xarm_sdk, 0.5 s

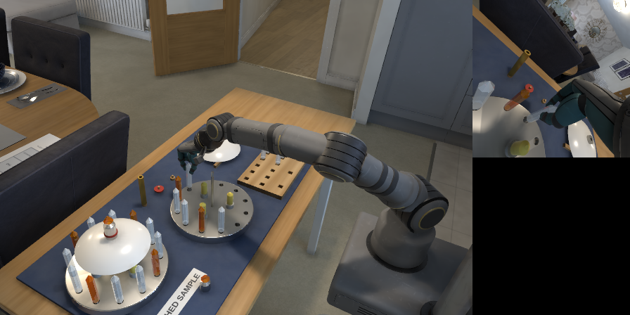R 649 65 934, 4 -3 -100, 99 -16 4, 4, tips 13 28 104, 13 52 105, 6 37 53. Base. Camera 143 774 1607, 36 -72 -59, -88 -47 4
arm.set_servo_cartesian([649.4, 64.9, 933.7, 177.5, 1.1, 80.9])
arm.set_gripper_position(46)
arm.move_thumb(12.9, 27.7, 104.1)
arm.move_index(12.8, 52.0, 105.5)
arm.move_middle(5.9, 37.3, 53.4)
base.move(0.0, 0.0, 0.0)

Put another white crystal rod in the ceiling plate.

arm.set_servo_cartesian([649.6, 65.0, 924.3, 177.5, 1.0, 80.9])
arm.set_gripper_position(0)
arm.move_thumb(13.7, 35.2, 101.9)
arm.move_index(13.8, 43.6, 103.1)
arm.move_middle(5.8, 37.2, 54.1)
base.move(-0.1, -0.1, 0.0)
